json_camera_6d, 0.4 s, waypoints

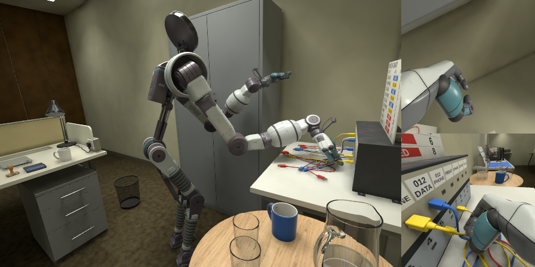R 705 147 1004, 53 84 -13, -57 24 -79, 0, tips 30 55 100, 26 60 154, 8 54 93. L 590 -395 1293, 78 -8 -63, -60 24 -77, 7, tips 24 -39 133, 26 -78 135, 9 -54 93. Base. Camera 1251, -7 -97 -24
{"right": {"position": [0.705, 0.147, 1.004], "rotation": [0.629, -0.488, -0.604, -0.569, 0.240, -0.787], "gripper": 0.000, "thumb": [0.030, 0.055, 0.100], "index": [0.026, 0.060, 0.154], "middle": [0.008, 0.054, 0.093]}, "left": {"position": [0.590, -0.395, 1.293], "rotation": [-0.210, -0.968, -0.136, -0.596, 0.237, -0.767], "gripper": 0.007, "thumb": [0.024, -0.039, 0.133], "index": [0.026, -0.078, 0.135], "middle": [0.009, -0.054, 0.093]}, "base": [0.000, 0.000, 0.000]}

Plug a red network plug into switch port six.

{"right": {"position": [0.697, 0.152, 1.010], "rotation": [0.628, -0.489, -0.606, -0.570, 0.241, -0.785], "gripper": 0.000, "thumb": [0.030, 0.055, 0.099], "index": [0.026, 0.060, 0.153], "middle": [0.009, 0.054, 0.093]}, "left": {"position": [0.591, -0.395, 1.293], "rotation": [-0.210, -0.968, -0.137, -0.596, 0.238, -0.767], "gripper": 0.007, "thumb": [0.024, -0.040, 0.133], "index": [0.026, -0.078, 0.135], "middle": [0.009, -0.054, 0.092]}, "base": [0.000, 0.000, 0.001]}
